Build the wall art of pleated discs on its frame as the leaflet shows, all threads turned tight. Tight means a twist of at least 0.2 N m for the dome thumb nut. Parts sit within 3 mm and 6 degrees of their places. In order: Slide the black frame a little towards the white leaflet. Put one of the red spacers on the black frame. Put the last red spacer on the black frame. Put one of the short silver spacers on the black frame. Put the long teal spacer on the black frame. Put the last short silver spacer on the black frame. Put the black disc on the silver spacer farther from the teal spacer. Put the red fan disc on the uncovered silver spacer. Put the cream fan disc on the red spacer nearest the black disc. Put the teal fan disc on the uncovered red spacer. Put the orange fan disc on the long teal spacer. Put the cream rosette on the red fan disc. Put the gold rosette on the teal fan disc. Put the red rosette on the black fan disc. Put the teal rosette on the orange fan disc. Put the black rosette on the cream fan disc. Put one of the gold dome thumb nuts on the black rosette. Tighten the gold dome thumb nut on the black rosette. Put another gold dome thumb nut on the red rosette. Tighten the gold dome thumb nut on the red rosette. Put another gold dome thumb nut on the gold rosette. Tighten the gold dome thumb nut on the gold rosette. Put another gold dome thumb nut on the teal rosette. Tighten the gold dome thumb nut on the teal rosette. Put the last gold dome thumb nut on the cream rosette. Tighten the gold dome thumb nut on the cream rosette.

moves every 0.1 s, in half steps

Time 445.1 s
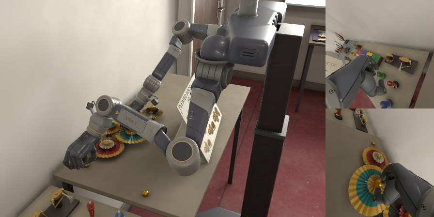C530 R463721578500600500408500460019t517523607i517571608m507544574r490540566l479539559e526622637 L430687468501600500584499555019t516477607i517429608m506457574r490460566l479461559e514650435

hold
hold
R501498502i500499500
R501498504500502500500t501509500i501491500
R501496504500504500500t500504500i500498499
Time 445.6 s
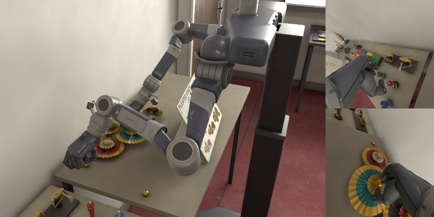C530 R463721578501600500408501461018t517524607i517570608m507543574r490540566l479539559e526622637 L430687468501600500584500555019t516477607i517429608m506457574r490460566l479461559e514650435

R502496503500506500500t500503498i500497498m500500499r500500499l500500499
R503496501501506502500t500505497i500497497m500500497r500500497l501500497
R503498501498506501500t501506497i501495498
R503500501498512501500t501507498i501494499m500500497r500500497
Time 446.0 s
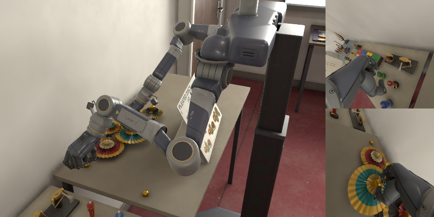C530 R463721578500600500406500465012t517528606i518565606m507544572r490540564l479539557e527624638 L430687468501600500584499555019t516477607i517429608m506457574r490460566l479461559e514650435

R503500498500544500500t501507498i501494499m500500497r500500497l500500498e514550500
R504500499502580499500t501508498m500500497l500500498
R504500499500598500500m500500497r500500497l500501498e499576462
R502500499500602500500m500500497r500500497l501501498
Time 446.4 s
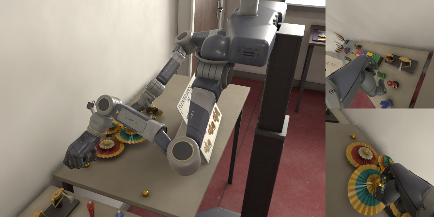C530 R463721578501600499401501515011t516528606i518565607m507544568r490540560l479540555e529637635 L430687468501600500584500555019t516477607i517429608m506457574r490460566l479461559e514650435

R502500499501602502500m500500497l500501498e470548426
R502500499503600501500m500500497r500501498l500501498
R500500500502600499500e467530409
R503500501502602499500m500501498r499501498l500501498
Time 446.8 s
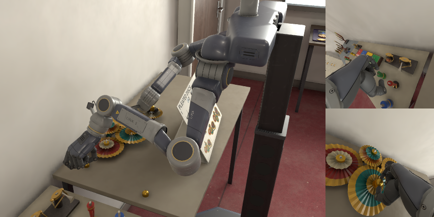C530 R464721578500600499438501579011t516528607i518565607m507544564r491541558l479541552e523646619 L430687468501600500584500555019t516477607i517429608m506457574r490460566l479461559e513650435

R503500501502602499500e471514404
R503502501500602500500
R501500502500598500500r500502499
R501500502502592499500
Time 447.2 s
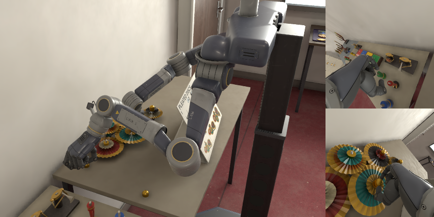C530 R464721577500600499500501600011t516528606i518565607m507545563r490541556l478542551e518649599 L430687468501600500584499555019t516477607i517429608m506457574r490460566l479461559e513650435

R502502503502562499500
hold
R503500505
R503500505500502500500
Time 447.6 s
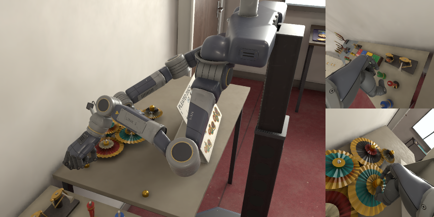C530 R464721577500600500535500594011t516528606i518565607m507545563r490543556l478542551e517647591 L430687468501600500584499555019t516477607i517429608m506457574r490460566l479461559e513650435

hold
hold
R503498501
hold
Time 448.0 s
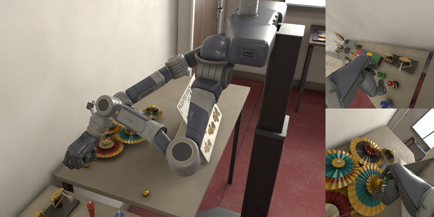C530 R464721577501600500536499593011t516529606i518565607m507545563r490543556l478542551e517647590 L430687468501600500584499555019t516477607i517429608m506457574r490460566l479461559e513650435

hold
hold
Rt503507497
R503500505500498500500t501503499i500497499
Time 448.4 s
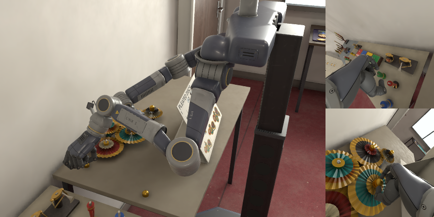C530 R464721577501600500536500593011t516529606i518565607m507545563r490543556l478542551e517647590 L430687468501600500584499555019t516477607i517429608m506457574r490460566l479461559e513650435

R503500508498490501500t499500500i500500501
R501500509498456501500t499498500i500502500
R501502509500422500500t499497500i500503500
R503502508500404500500t500496500i500504499e521510587
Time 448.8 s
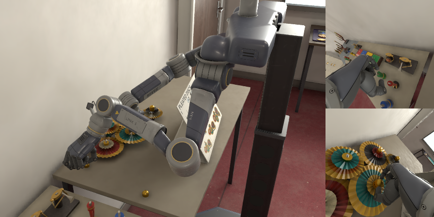C530 R463721578500600500505500600015t516526607i518567607m507545563r490543556l478542551e519650600 L430687468501600500584499555019t516477607i517429608m506457574r490460566l479461559e513650435

R503500505500398500500e523498593
R504500502500398500500t499498499
R503500501500398500500e530482593
R503500501498398501500
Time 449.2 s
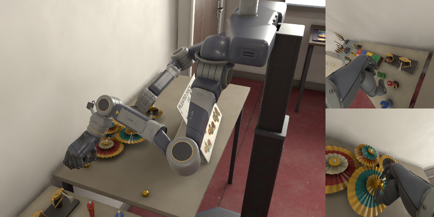C530 R463721578501600500434500575020t515523606i517570607m507545563r490543556l478542551e525648620 L430687468501600500584499555019t516477607i517429608m506457574r490460566l479461559e513650435

R501498502498398501500t501500500m500499505r500498504l500499504e532466584
R501498502500398500500m500498507r500499504l500499503
R500498500500400500500m500499507r500498507l501498505e522446562
R502500499497402499500m500500506l500500503e505430544
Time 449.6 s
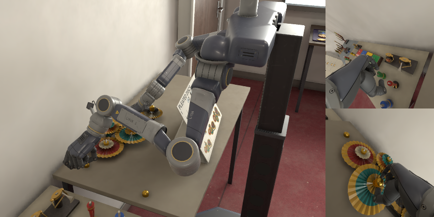C530 R463721578501600501400501507019t516523606i517570607m507543570r490541560l478540554e531639636 L430687468501600500584499555019t516477607i517429608m506457574r490460566l479461559e513650435

R502500499497406499500r500500504l500500503
R498496501498436501500r500500502l500500502e474424500
R496494501i499500500m500500501r500500502
R500496500498496501500l500500501
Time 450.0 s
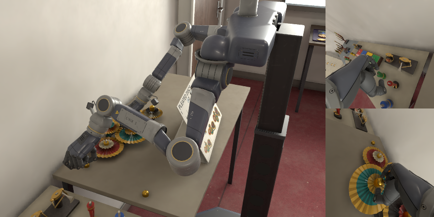C530 R463721578501600501408501461019t516523606i517570607m507543573r490540565l478540558e528625638 L430687468501600500584499555019t516477607i517429608m506457574r490460566l479461559e514650435

R503498501r500500501l500500501
Rt501501500i500499500r500500501l501499502
R501498502500502500500t501510500i501491501
R500496500500504500500t500503500i500499500
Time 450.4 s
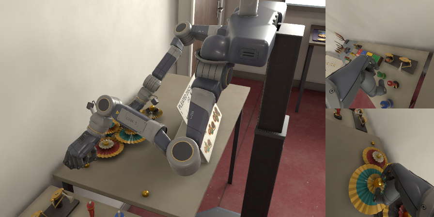C530 R463721578500600500408500461018t517523606i517570607m507543574r490540566l479539559e528625639 L430687468501600500584500555019t516477607i517429608m506457574r490460566l479461559e514650435

R500496500500506500500t500503499i500498499m500500499r500500498l500500499
R503498501500506500500t501503498i501496497m500500497r500500497l500500497
R503498501500506500500t501505498l501500497
R503498501500506500500t501507498i501493498m500500497r500500497l501501497
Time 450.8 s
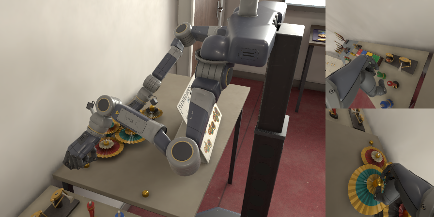C530 R462721578501600500406501465011t517528606i518566607m507543571r490540564l479539557e529627639 L430687468501600500584499555019t516477607i517429608m506457574r490460566l479461559e514650435

R504500499500532500500m500500497r500500497
R504500499500572500500t501507498m500500497r500500497l500500498e519576490
R504500499500594500500m500500497r500500497l500500498
R503500501501600502500i501493498m500500497l500500498e487566444
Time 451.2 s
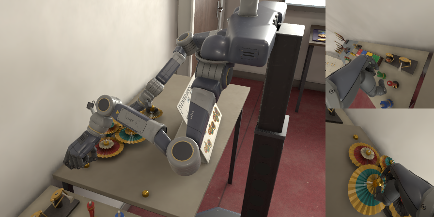C530 R463721578501600500400501509011t517529606i518565607m507543568r490540560l479540554e531639636 L430687468501600500584500555019t516477607i517429608m506457574r490460566l479461559e514650435

R503500501501602502500m500500497r500501497l500501498e473548429
R503500501501602502500
R502500499503602501500m500501498l500501498e465530411
R500500500502602499500m500501498r499501498
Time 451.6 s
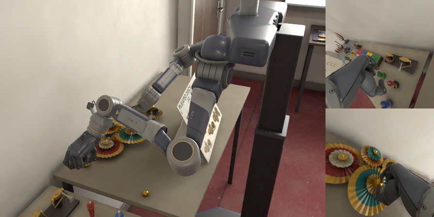C530 R464721578500600500435501576011t516528606i518565607m507544564r490541557l479541552e525649620 L430687468501600500584500555019t516477607i517429608m506457574r490460566l479461559e513650435

R500500500502602499500
R503502501502602499500e472502403
R503502501500598500500
R501500502500594500500
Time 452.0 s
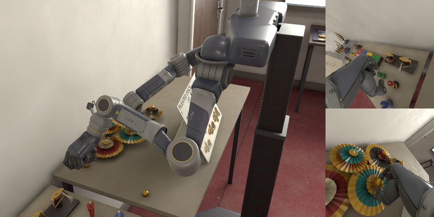C530 R464721577500600500495500600011t516528606i518565607m507544563r490542556l478541551e519650600 L430687468501600500584499555019t516477607i517429608m506457574r490460566l479461559e513650435

R502500503502572499500
R502502503502536499500m500501500r500502500l500501500
hold
hold
